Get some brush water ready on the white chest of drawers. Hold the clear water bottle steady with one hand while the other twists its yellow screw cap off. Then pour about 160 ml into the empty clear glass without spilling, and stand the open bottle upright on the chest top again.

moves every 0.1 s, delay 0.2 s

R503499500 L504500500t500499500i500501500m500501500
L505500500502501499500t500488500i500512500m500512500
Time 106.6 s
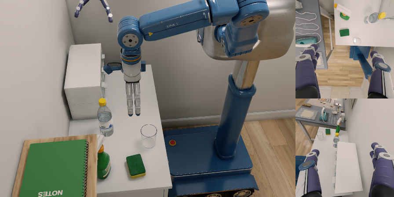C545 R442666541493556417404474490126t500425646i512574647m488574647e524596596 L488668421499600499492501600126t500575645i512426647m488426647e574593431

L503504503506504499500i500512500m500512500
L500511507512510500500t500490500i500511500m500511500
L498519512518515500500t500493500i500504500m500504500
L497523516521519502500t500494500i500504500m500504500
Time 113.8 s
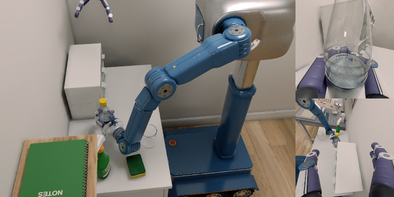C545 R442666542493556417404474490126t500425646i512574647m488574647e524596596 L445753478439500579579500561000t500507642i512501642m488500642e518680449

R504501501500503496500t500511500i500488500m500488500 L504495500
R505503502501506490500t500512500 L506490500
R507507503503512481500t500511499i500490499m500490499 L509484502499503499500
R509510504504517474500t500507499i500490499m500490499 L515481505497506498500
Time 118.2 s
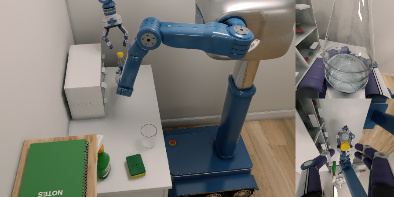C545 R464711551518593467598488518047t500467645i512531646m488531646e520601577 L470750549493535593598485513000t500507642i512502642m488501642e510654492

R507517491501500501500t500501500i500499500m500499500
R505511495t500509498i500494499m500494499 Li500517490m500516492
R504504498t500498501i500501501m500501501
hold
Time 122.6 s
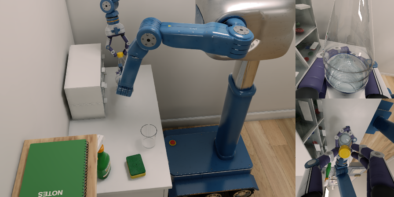C545 R466719547516594468595494530031t500475645i512523646m488524647e519605571 L470750548493535593598485513000t500506642i512502642m488501642e510654492

Ri500496500m500500499
Ri500496500
Ri500496500
Ri500496500
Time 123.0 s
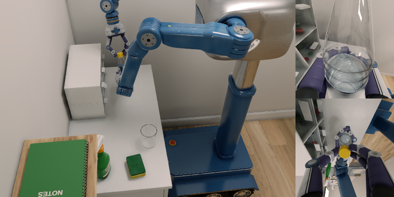C545 R466719547516594468595494530027t500475645i512518646m488521647e519605571 L470750549493535593598485513000t500506642i512502642m488501642e510654492

Rt500506498i500496498m500496499
Rt500516495i500489496m500488497
Rt500518494i500488495m500487496
Rt500520492i500485494m500485495
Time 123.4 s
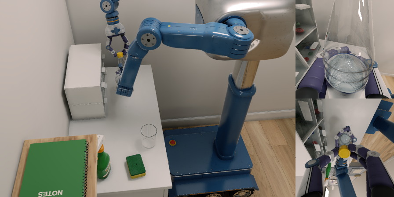C545 R466719547516594468595494530024t500477645i512516646m488520646e519605571 L470750548493535594598485513000t500506642i512502642m488501642e510654492

Rt500523490i500482492m500482493
Rt500524489i500481492m500480493 Lt500472481i500516491m500517491
Rt500525489i500481492m500479492
hold
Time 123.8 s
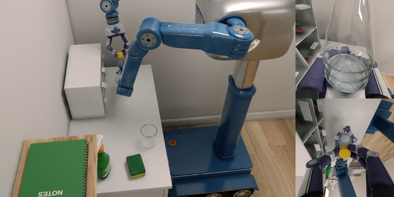C545 R466719547516594468595494530021t500479645i512514646m488519646e519605571 L470750548493535593598485513000t500506642i512502642m488501642e510654492

hold
R503498499500503499500
R503498499501506498500
R502498500501505499500
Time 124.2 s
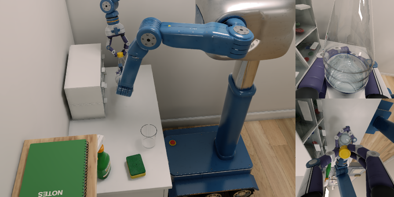C545 R466719547516594468595494530021t500479645i512514646m488519646e519605571 L470750548493535593598486513000t500506642i512502642m488501642e510654492

R502498499500499501500
R503498499497483506500t500528486i500479490m500476490
R503498498494467511500t500531484i500476489m500474489
R502498498492460514500t500528486i500479490m500477490
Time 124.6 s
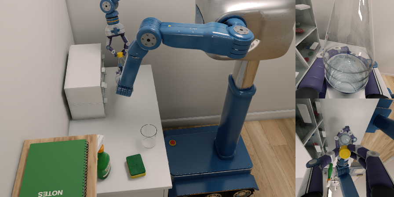C545 R466719547516594469596493529021t500479645i512514646m488519646e519605571 L470750549493535593598485513000t500506642i512502642m488501642e510654492

R503498498493461513500t500531484i500479490m500474488
R503498499495475508500t500534481i500479489m500470486
R504498499498489504500i500491496m500467484
R504498500i500504503m500463481
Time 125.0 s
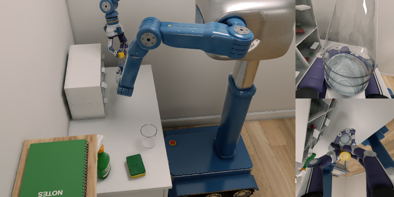C545 R466719546516594469567513573011t500483643i512500640m488521646e519605571 L470750548492535593598487514000t500506642i512502641m488501642e510653492

Rt500529483i500510507m500461480
R504498500499500500500t500523488i500507505m500469486
Rt500508497i500502501m500489497
Rt500499500i500499498m500501500
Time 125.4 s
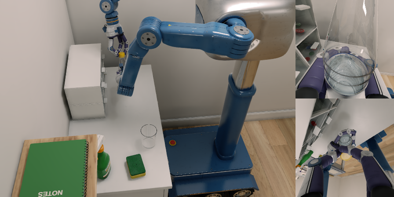C545 R466719546516594469564514575008t500484643i512495638m488523647e519605571 L470750548491536593598488514000t500506642i512502641m488501642e510653492

Rt500497500i500502499m500503500
Rt500496500i500504500m500505500
Rt500486501i500527507m500512500
Rt500483501i500539508m500507499
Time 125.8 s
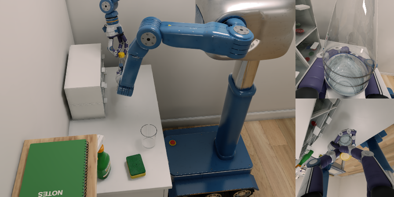C545 R466719546516593468564515575013t500480644i512495637m488525647e519605571 L470751548492535593598487513000t500506642i512502641m488501642e510653492

Rt500490501i500544508m500502500
Rt500498501i500530504m500498500
Ri500506502
Ri500494501
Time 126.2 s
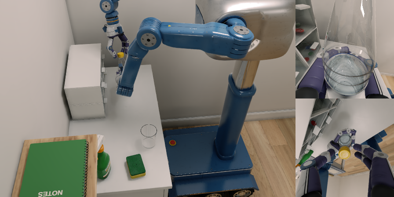C545 R466719546516593468564515575050t500466645i512534646m488532647e519605571 L470750548493535593598486513000t500506642i512502641m488501642e510654492

Ri500491500
Ri500494500
hold
hold
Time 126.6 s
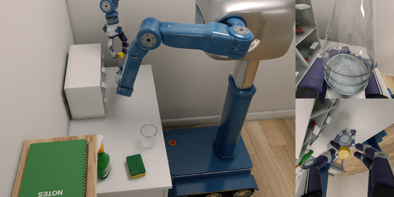C545 R466719546516593468564515575048t500468646i512534647m488531647e519605571 L470750548493535593598485513000t500506642i512502641m488501642e510654492

R503499498501506498500t500505500i500495500m500495500
R503499498503512496500t500505499i500496499m500496499
R504499498504519494500t500517495i500487497m500487497
R504499498505524492500t500506499i500495499m500495499
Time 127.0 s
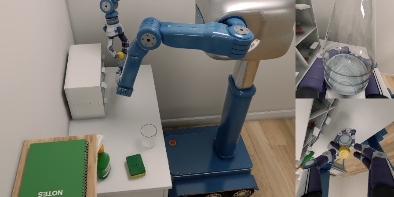C545 R466719546516594469569512571042t500470646i512529647m488529647e519605571 L470750549493535593598485513000t500506642i512502641m488501642e510654492

R503499498504520493500t500514496i500489497m500488497
R503499499503514495500t500494503i500504502m500504502
R503499500501507498500t500492503i500505502m500505502
Rt500491502i500507502m500506501
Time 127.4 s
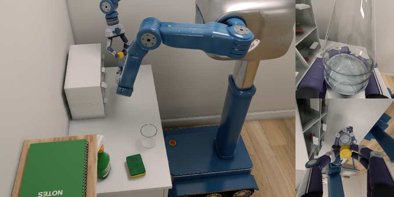C545 R466719546516594470586501551025t500479644i512521645m488522645e519606570 L470750549493535593598485513000t500506642i512502641m488501642e510654492

Rt500496500i500503500m500502500
Rt500500499i500501500
Rt500506499i500495500m500495500
hold
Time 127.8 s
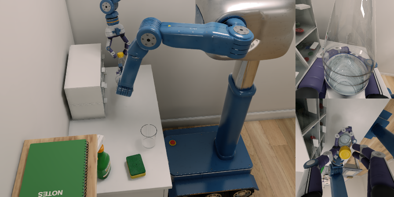C545 R466720546516594470589499545039t500471646i512526647m488527647e519605570 L470750549493535593598485513000t500506642i512502641m488501642e510654492

Rt500505500i500495500m500495500
Rt500504500i500495500m500495500
Rt500504500i500495500m500495500
Rt500499500i500495500m500499500
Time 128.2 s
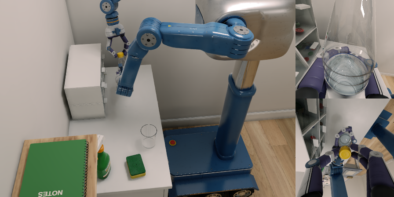C545 R466720546516594470589499545028t500477645i512521647m488522647e519605570 L470750548493535593598485513000t500506642i512502641m488501642e510654492

Rt500499500i500495500
Ri500495500m500500499
Rt500507498i500496498m500493498
Rt500520493i500488495m500484495
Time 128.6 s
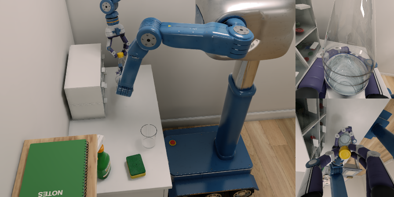C545 R466720546516594470589499545026t500476646i512516647m488521647e519605570 L470750548493535593598485513000t500506642i512502641m488501642e510654492

Rt500525489i500483492m500481493
Rt500527488i500481492m500478492
Rt500525488m500478491 Lt500472481i500515492m500518490
Rt500525488m500477491
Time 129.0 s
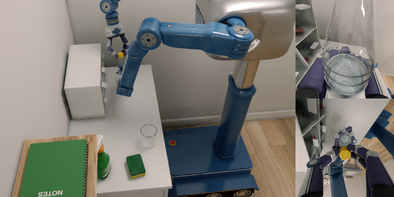C545 R466720546516594470589499545020t500480645i512514646m488520646e519605570 L470750548493535593598485513000t500506642i512502641m488501642e510654492

hold
Rt500519492i500487495m500482494
Rt500507498i500496499m500494499
Rt500499500i500501500m500501500
Rt500497500i500503500m500503500
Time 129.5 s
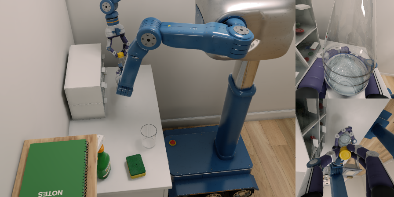C545 R466720546516594470589499545019t500480645i512513645m488520646e519606570 L470750548493535593598486513000t500506642i512502642m488501642e510654492

Rt500496500i500504500m500505500
hold
Rm500502500
Rt500501500
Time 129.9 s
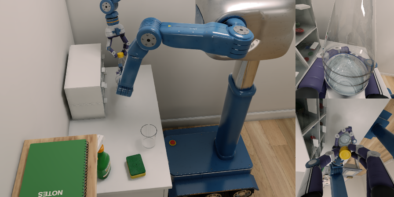C545 R466720546516594470589499545026t500476645i512517646m488523647e519605570 L470750548493535594598485513000t500506642i512502642m488501642e510654492

Rt500501500i500505500
Rt500499500i500506500
R503499499500501500500
R504498498501507498500i500503500
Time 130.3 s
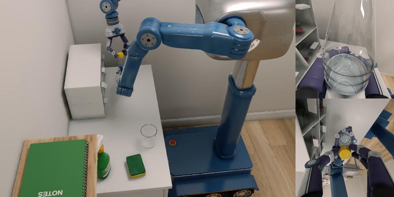C545 R466720546516594470589499545030t500475645i512519646m488525647e519605570 L470750548493535593598485513000t500506642i512502642m488501642e510654492

R504497497502513496500
R504498498502510497500
hold
hold
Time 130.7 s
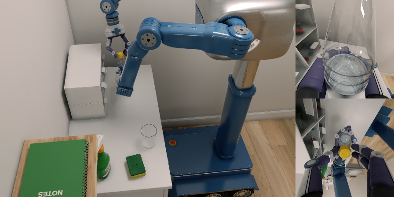C545 R466719546516594470593496536034t500474645i512524646m488525647e519605569 L470750549493535593598485513000t500506642i512502642m488501642e510654492

R503498499499500500500
hold
hold
Rt500504500i500496500m500494499
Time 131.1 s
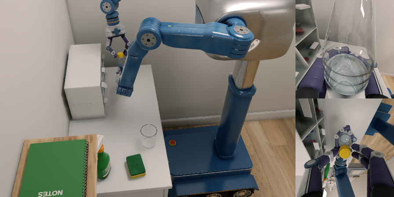C545 R467719545516594470594494533034t500474645i512525646m488525647e520605569 L470750548493535593598485513000t500506642i512502642m488501642e510654492

hold
Rt500504500i500496500m500494500
Rt500499500i500496500m500495500
Ri500496500m500501500
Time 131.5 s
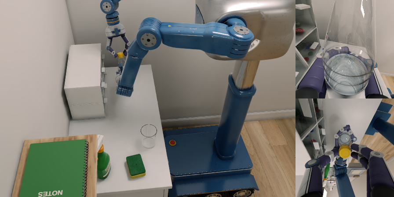C545 R467719545516594470594495532028t500476645i512522646m488522646e520605569 L470750548493535593598485513000t500506642i512502642m488501642e510654492

Ri500496500m500501500
Ri500495500
Rt500513496i500491497m500489497
Rt500522492i500485494m500482494
